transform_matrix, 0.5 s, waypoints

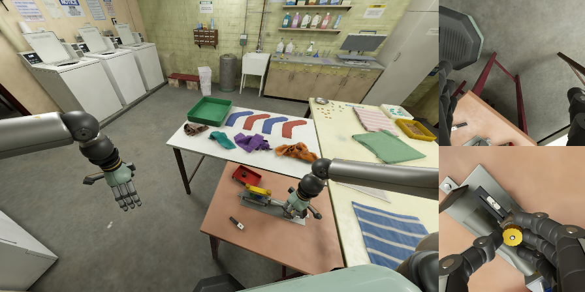R 382 -412 937, 0 0 -100, -40 92 0, 19, tips 0 -18 144, 23 11 145, 0 18 147, -23 12 145. L 497 283 1133, 1 0 -100, 97 26 1, 126, tips 0 76 145, 23 -74 147, 0 -74 147, -23 -74 147. Base. Camera 137 -14 1657, 72 -12 -69, -16 -99 0
right matrix: -0.918 -0.396 -0.003 0.382 -0.396 0.918 0.001 -0.412 0.002 0.002 -1.000 0.937; gripper: 0.019; thumb: 0.000 -0.018 0.144; index: 0.023 0.011 0.145; middle: 0.000 0.018 0.147; ring: -0.023 0.012 0.145
left matrix: -0.256 0.967 0.009 0.497 0.967 0.256 -0.004 0.283 -0.006 0.007 -1.000 1.133; gripper: 0.126; thumb: 0.000 0.076 0.145; index: 0.023 -0.074 0.147; middle: 0.000 -0.074 0.147; ring: -0.023 -0.074 0.147
base: 0.000 0.000 0.000

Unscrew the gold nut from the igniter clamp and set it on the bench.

right matrix: -0.131 -0.991 -0.005 0.382 -0.991 0.131 0.000 -0.412 0.001 0.005 -1.000 0.936; gripper: 0.004; thumb: 0.000 -0.016 0.144; index: 0.023 0.013 0.146; middle: 0.000 0.012 0.145; ring: -0.023 0.014 0.145
left matrix: -0.256 0.967 0.009 0.497 0.967 0.256 -0.005 0.283 -0.007 0.007 -1.000 1.133
